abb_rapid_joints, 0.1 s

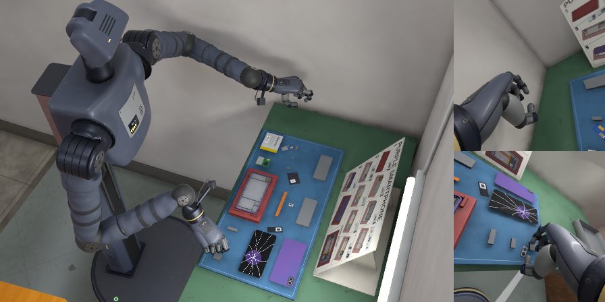R joints -8 13 -28 122 -25 -89 57, 396 -170 28, 0 0 -100, 87 -49 1, 16, tips 17 25 106, 17 69 108, 6 43 74, -10 40 66, -22 39 60. L joints 6 55 -19 111 0 -52 61, 569 397 150, 43 15 -89, -86 -23 -45, 13, tips 17 -27 106, 17 -66 108, 7 -44 74, -10 -40 66, -22 -39 60. Torso joints 824. Camera 719 -955 1548, -20 60 -78, 96 26 -5
T_ROB_R: MoveAbsJ [-8.1,12.9,-28.1,122.3,-24.5,-89.3,56.8], vmax, fine, tool0;
T_ROB_R: g_MoveTo 15.8;
T_ROB_R: Set_thumb [17.2,25.3,106.2];
T_ROB_R: Set_index [17.0,68.9,107.6];
T_ROB_R: Set_middle [6.2,43.3,74.2];
T_ROB_R: Set_ring [-9.9,40.2,66.0];
T_ROB_R: Set_little [-21.5,39.3,59.7];
T_ROB_L: MoveAbsJ [6.2,54.7,-19.0,111.1,0.4,-51.9,60.9], vmax, fine, tool0;
T_ROB_L: g_MoveTo 13.0;
T_ROB_L: Set_thumb [17.1,-27.0,106.3];
T_ROB_L: Set_index [17.3,-66.4,107.9];
T_ROB_L: Set_middle [6.6,-43.6,73.8];
T_ROB_L: Set_ring [-9.8,-40.1,65.8];
T_ROB_L: Set_little [-21.7,-39.0,59.6];
Set_torso [824.3];

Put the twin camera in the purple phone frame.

T_ROB_R: MoveAbsJ [-8.3,12.7,-28.0,121.0,-24.9,-88.2,57.5], vmax, fine, tool0;
T_ROB_R: g_MoveTo 15.4;
T_ROB_R: Set_thumb [17.1,25.3,106.2];
T_ROB_R: Set_index [16.9,68.3,107.8];
T_ROB_R: Set_middle [6.2,43.3,74.7];
T_ROB_R: Set_ring [-9.9,40.2,65.4];
T_ROB_R: Set_little [-21.2,39.3,60.2];
T_ROB_L: g_MoveTo 13.2;
T_ROB_L: Set_thumb [16.8,-27.6,106.4];
T_ROB_L: Set_index [16.8,-66.4,107.8];
T_ROB_L: Set_middle [6.6,-43.6,73.9];
T_ROB_L: Set_ring [-9.8,-40.1,65.5];
T_ROB_L: Set_little [-21.5,-39.0,59.6];
